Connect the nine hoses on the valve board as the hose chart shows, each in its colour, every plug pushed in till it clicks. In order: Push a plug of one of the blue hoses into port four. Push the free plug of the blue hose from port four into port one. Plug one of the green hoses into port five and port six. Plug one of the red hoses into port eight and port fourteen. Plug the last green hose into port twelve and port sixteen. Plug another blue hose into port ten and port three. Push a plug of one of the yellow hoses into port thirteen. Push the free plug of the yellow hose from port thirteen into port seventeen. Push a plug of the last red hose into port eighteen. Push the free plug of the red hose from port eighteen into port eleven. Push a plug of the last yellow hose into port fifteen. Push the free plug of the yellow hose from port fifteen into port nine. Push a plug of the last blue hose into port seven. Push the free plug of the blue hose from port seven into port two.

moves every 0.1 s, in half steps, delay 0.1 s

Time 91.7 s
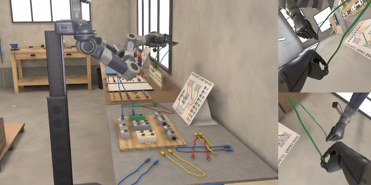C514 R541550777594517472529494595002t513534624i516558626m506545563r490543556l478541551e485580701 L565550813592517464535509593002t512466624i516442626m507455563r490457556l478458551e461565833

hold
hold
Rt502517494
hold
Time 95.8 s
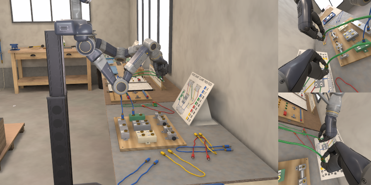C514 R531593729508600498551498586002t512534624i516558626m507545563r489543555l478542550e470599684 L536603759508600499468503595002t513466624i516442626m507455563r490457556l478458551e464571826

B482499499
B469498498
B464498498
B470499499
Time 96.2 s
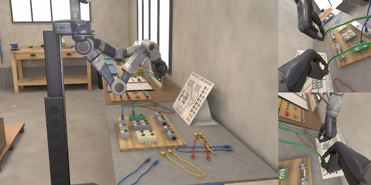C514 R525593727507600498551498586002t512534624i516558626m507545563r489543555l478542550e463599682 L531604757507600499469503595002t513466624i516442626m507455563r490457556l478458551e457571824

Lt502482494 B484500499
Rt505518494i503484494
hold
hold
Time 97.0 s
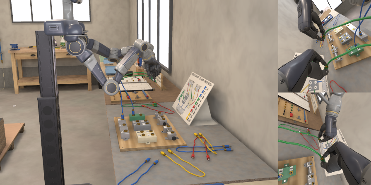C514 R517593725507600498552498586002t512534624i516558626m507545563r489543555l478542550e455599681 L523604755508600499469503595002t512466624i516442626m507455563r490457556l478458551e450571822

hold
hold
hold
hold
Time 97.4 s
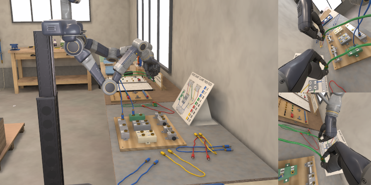C514 R516593725508600498552498586002t512534624i516558626m507545563r489543555l478542550e455599680 L522604755508600499469503595002t512466624i516442626m507455563r490457556l478458551e450571822

R492496499 L492496499
hold
hold
hold
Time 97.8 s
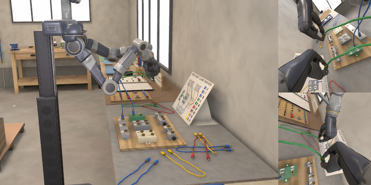C514 R516592725508600498552497586002t512534624i516558626m507545563r489543555l478542550e455599680 L521603755508600499469503595002t512466624i516442626m507455563r490457556l478458551e449571822

hold
hold
hold
hold
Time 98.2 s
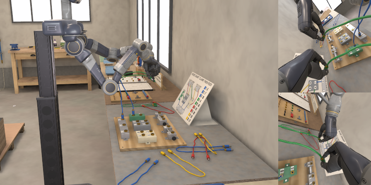C514 R516593725508600498552498586002t512534624i516558626m507545563r489543555l478542550e455599681 L522604755508600499469503595002t512466624i516442626m507455563r490457556l478458551e450571822

hold
R497482492505502506500 L498478497500498503500
R497466482509502516500 L494456492497496510500
R496452461517504530500 L490430480493490520500
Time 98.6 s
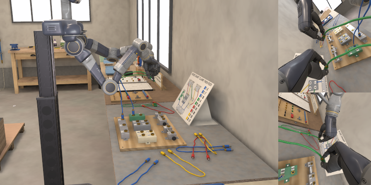C514 R515592725507600499552498586002t512534624i516558626m507545563r489543555l478542550e456599681 L521603755508600499469503595002t512466624i516442626m507455563r490457556l478458551e450570822

R495448439525508541500e541462478 L484414465489484533500
R491470417531510549500t505519493i502482493l500499501e525474447 L476418443486478542500
R488504402533510552500t506523491i503478491e501492417 L467442425482474550500
R487544405534510550500t506526489i504475489e475512409 L460486415478474551500
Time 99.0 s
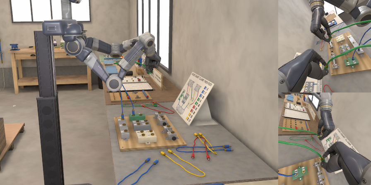C514 R513582713478596517557499582002t512534624i516558626m507545563r489543555l478542550e463592675 L518585747485598491457502590002t512466624i516442626m507455563r490457556l478458551e457561818

R488576419531508542500t505519493i502482493m500500499l501500500e456522416 L458528416475474548500
R489598441525506534500t505516494i498483493e449522431 L462566431478476541500
R492610462519506526500t508519493i501480492e454520454 L468590446480478534500
R493612478513504518500t508524491i505476490e465520483 L474608462480482527500
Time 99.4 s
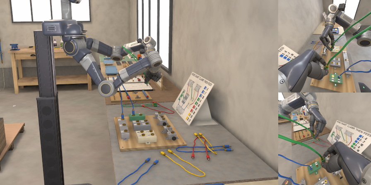C514 R510597695450577540562500578002t512535624i516558626m507545562r489543555l478542551e454596656 L508589728455584470440497580002t512466624i516442626m507455563r490457556l478458551e457569811

R496604488507502510500t507527489i505473488m500500501e477516499 L481616474482486523500
R495580494t507530486i505470485 L486618481487488517500
R496552498t507533484i507467483 L489618485491490512500t504480493i503519493e474546475
R497524500t506532485i506469484 L490616490495494506500t505476491i504523491e482534471
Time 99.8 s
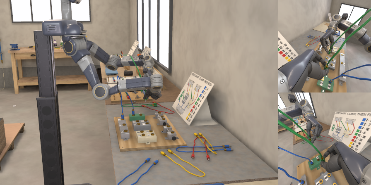C514 R509619692444569546564500577002t514535624i516558626m507545563r489543555l478542551e448600655 L504614721445570454432495573002t512466624i516442626m507455563r490457556l478458551e450585806

Rt505524491i505476490m500500499 L494608495t506473489i505526489e488526467
Rt504516495i503483494 L496582498t506470487i506529486e496516471
L496552501t507467485i505532483
Rt504517494 L498524501t509464483i507535481
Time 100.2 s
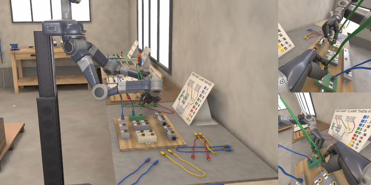C514 R509622692445569546564500577002t513535624i516559626m507545562r489543555l478542551e447601655 L503637719444567451431494572001t511465624i516442626m507455563r490457556l478458551e447591799

Lt508471487i505528486
Lt509479492i503519492m500500499r500499499l500500499
Lt509482494i502516494
hold
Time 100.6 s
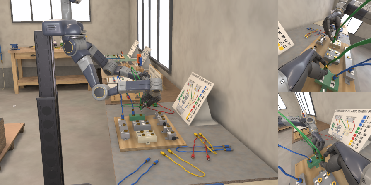C514 R509622692445570546564500577002t514535624i516559626m507545562r489543555l478542551e447601655 L503640718444567451430494572001t509464624i517443626m507455563r490457556l478458551e447591798

L497498502l500500501
R497498502 L495498504
R496498505 L495498504
L495498504
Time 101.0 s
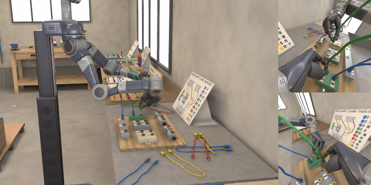C514 R509622692445570546564500577002t514535624i516559626m507545562r489543555l478542551e447601655 L503640719444567451430494572002t513465624i516442626m507455562r490456555l477458550e446591798

hold
hold
Lt503482493i503518493m500500501r500501501l501500500
hold
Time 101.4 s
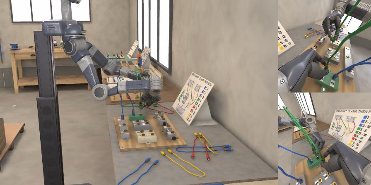C514 R509622692445570546564500577002t514535624i516559626m507545562r489543555l478542551e447601655 L502640719444567451430494572002t513465624i516442626m507455562r490456555l477458551e446592799

hold
Rt502516494i502482493m500500501 L496508501496500491500t504483495i503516495
L494518502494500485500t504485495i503514495
L494518502495500489500t503486496i502513496
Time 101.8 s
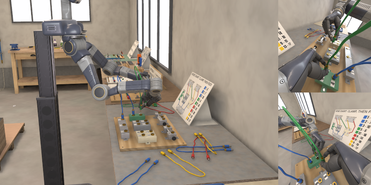C514 R509622692445570546564500577002t514535624i516559626m507545562r489543555l478542551e447601655 L503641719446568450430497572002t513466624i516442626m507455563r490457556l478458551e445592799

L496514501t503487496
L497512500i501513496
L498510501t503488497i502512496
L497508502
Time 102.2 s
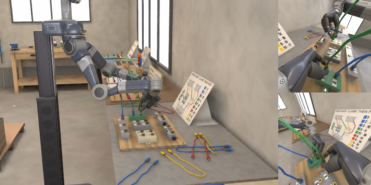C514 R509622692445570546564500577002t513534624i516558626m507545563r489543555l478542551e447601655 L502645719449569449430502572002t513465624i516441627m507455563r490457556l478458551e443594798

L495508504t502487496i502513495
Lt502485495i502515495
Lt501483494i502517494
R498498501 L496504501t502481493i503519493
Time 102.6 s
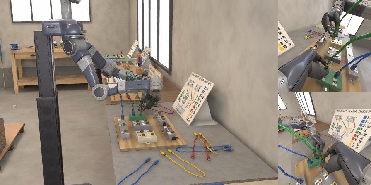C514 R509622692445570546564500577002t513534624i516558626m507545563r489543555l478542551e447601655 L502646719449569448430503572002t514466624i516441626m507455563r490457556l478458551e443595797

Lt502480493i503521492
Lt502478492i504523491
Lt502479492
Lt502479492
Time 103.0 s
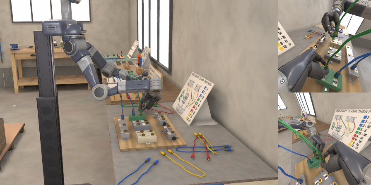C514 R509622692445570546564500577002t513534624i516558626m507545563r489543555l478542551e447601655 L502646719449569448430503572002t514465624i515441626m507455563r490457556l478458551e443595797

hold
Lt502475490i505526489
Lt504466484i507534482
Lt504465483i507535481
L495508504
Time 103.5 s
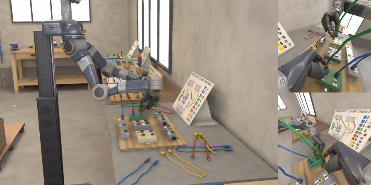C514 R509622692445570546564500577002t513534624i516558626m507545563r489543555l478542551e447601655 L502646719449569448430503572002t514465624i516442626m507455563r490457556l478458551e443595797

L495512504i507535481
L495516504
L495516504
L495516504
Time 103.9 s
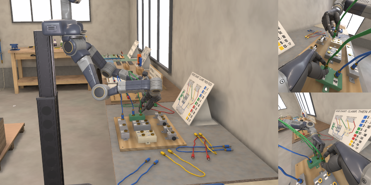C514 R509622692445570546564500577002t513534624i516558626m507545563r489543555l478542551e447601655 L502647719449569448430503572001t513464624i516442626m507455563r490457556l478458551e443595797

hold
hold
L494504499508500494500t502482493i503519492
L495496496515500487500t499500500i500501500
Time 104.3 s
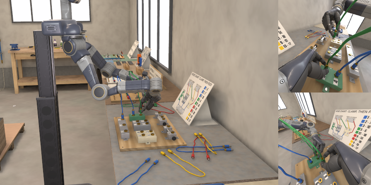C514 R509622692445570546564500577002t513534624i516558626m507545563r489543555l478542551e447601655 L502647719449569448430503572001t514464624i516442626m507455563r490457556l478458551e444595797

L493494498520498483500t500501500i500499500
L492492496522500479500t500502500i499497500
L491484494527500473500t500503499i499497499e498488528
Rt502517494 L491476494530500470500t501504500i499496499m500500502r500501502l500501501e505482531
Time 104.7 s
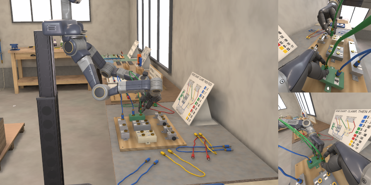C514 R509622692445570546564500577002t513534624i516558626m507545563r489543555l478542551e447601655 L502647719459581458430502572005t513467624i516440627m507455563r490457556l478458551e441595801

L491474494532500469500t502503500i499497499m500503504r500500504l501502505e511480525
L491480494534500468500t502500501i500499500m499500505r500501504l500502503
L492488496534500465500t501499500m499502506r500502506l501502506
L492494496531500468500t500495500i500504500m499500508r500502507l501501505
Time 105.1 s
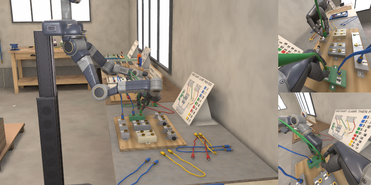C514 R509622692445570546564500577002t512535624i516558626m507545563r489543555l478542551e447601655 L501642718480596480431501572009t514470624i515436625m507457566r490458559l478460554e443591807

L495496496519500481500t500494500i500506500
Li500506500m500499504
L500500503502500499500t501495500i501506500l500500501
Lt500495500i501506500
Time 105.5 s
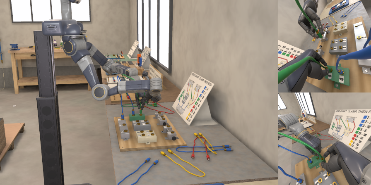C514 R509622692445570546564500577002t511535624i516558626m507545563r489543555l478542551e447601655 L501642718495600494431501572001t515465625i516441626m506457574r490460566l479461559e444590807

Lt500500499i501506500
Lt500495498i501506498r500500499
Lt501489497i502511496m500500498r500500498l500500498
Lt501484495i502515494m500500497r500500497l501500497
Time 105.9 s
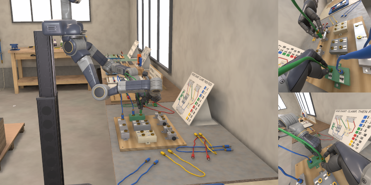C514 R509622692445570546564500577002t511535624i516558626m507545563r489543555l478542551e447601655 L501642718495600494431501572000t515464625i516444627m506456574r490460566l479461560e444590807

Lm500500497r500500497
L497500502m500500497r500500497l501499497
L497506502m500500497r500500497
L498514504m500500497r500500497l500500498
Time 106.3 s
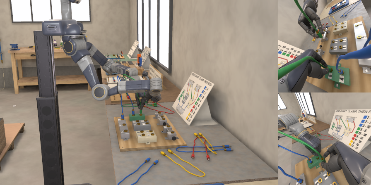C514 R509622692445570546564500577002t511535624i516558626m507545563r489543555l478542551e447601655 L501642718495600495431501572000t515463624i516445626m506456571r490460563l479461557e444590806

L496520505m500500497r500500497l500500498
L498526507
L498532507m500500497r500499497l500499498
L499532508
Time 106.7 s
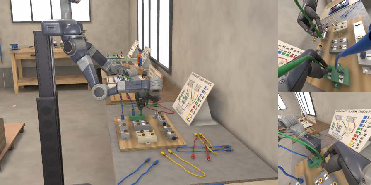C514 R509622692445570546564500577002t511535624i516558626m507545563r489543555l478542551e447601655 L501643718496600493431502572000t515462624i516446626m506456567r490460559l479460554e443591806

L498536511m500500497l500499498
L498536511r500499498
L499532513
Lm500499498l500499499
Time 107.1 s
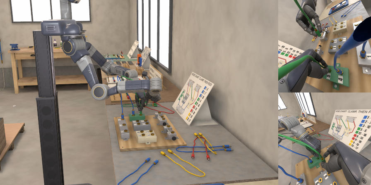C514 R509622692445570546564500577002t511535624i516558626m507545563r489543555l478542551e448600655 L501645718496600493431503572000t516462624i516447626m506456564r490459557l478459552e443592806

Lr499498499
hold
hold
Rt505517495
L498526511t500487496i502512495
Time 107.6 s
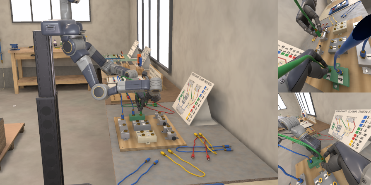C514 R509622692445570546564500577002t511535624i516558626m507545563r489543555l478542551e448600655 L501645718496600493431503572000t516462624i516447626m506455563r490457556l478458551e443592806

L499510506t500493498i501505498m500500502r500501502l501501502e504496499
L498496501t499504500i499494500m500501507r500500505l501503504e510490500
L498490501t499510500i499488500m500503508r500503510l500501505
L501486504t499511500i499487500m500501508r500502508l500501504
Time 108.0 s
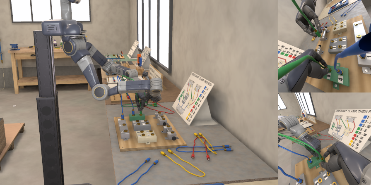C514 R510622692445570546564500577002t512535624i516558626m507545563r489543555l478542551e448601655 L501644718495600495431500572000t516464624i516444625m506456567r490457559l479460553e444591806

L504476509t499510500i499490500m500500505
L509466516t500504500i499496500m500499503l500500502
L511452529m500500502
R496502501 L513444538t500499500l501500502
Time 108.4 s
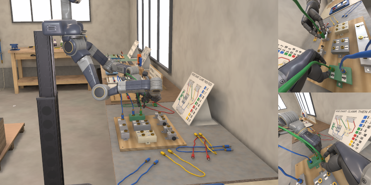C514 R509622692445570546564500577002t512535624i516558626m507545563r489543555l478542551e447601655 L503640719495600495431501572015t515474624i515433625m506456573r490460565l478460557e445589807

R489508498501500502500 L504454532
R478518494502500503500 L494464529
R465534486504500505500 L489460535l500501501e494486529
R457548482504500505500 L490454540500498500500e495482534
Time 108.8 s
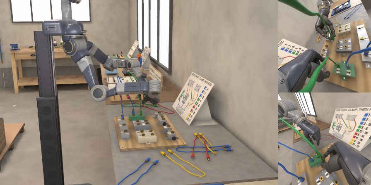C514 R506625691443568547564500577002t512535624i516558626m507545563r489543555l478542551e445602655 L504628728495600494431501572014t515474624i515433625m506457574r490460566l479460559e445586813

R459558485504500505500 L493464535
R467558489502500503500 L496480525
R480546493 L498492514
R489530495
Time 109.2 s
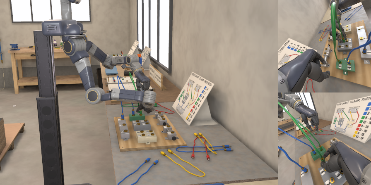C514 R498637688441565548564500577002t512535624i516558626m507545563r489543555l478542551e439606656 L503622734495600494430501572014t515474624i515433625m506457574r490460566l478461559e443583819

R494514499
R496504501500500500500
hold
hold
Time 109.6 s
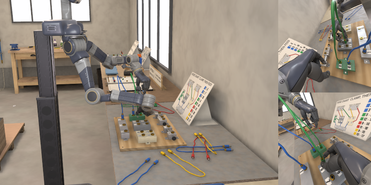C514 R498640687441565549564500577002t512535624i516558626m507545563r489543555l478542551e438606657 L503622734495600494430501572014t515474624i515433625m506457574r490460566l478461559e443583819

L498498501
R498500501498500501500t503516494i503484494
R497504500497500502500t503515495i502486495
R497510500494500502500t503513496i502487496
R497512500492500503500i502487496
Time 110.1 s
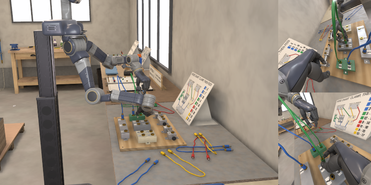C514 R497641687441565547564502577002t512535624i516559626m507545563r489543555l478542551e438606657 L503622734495600494430501572014t515474624i515433625m506457574r490460566l478461559e443583819

R497512500492500503500t503511497i502488496
R497512500
R497510502
R497510502t503511497
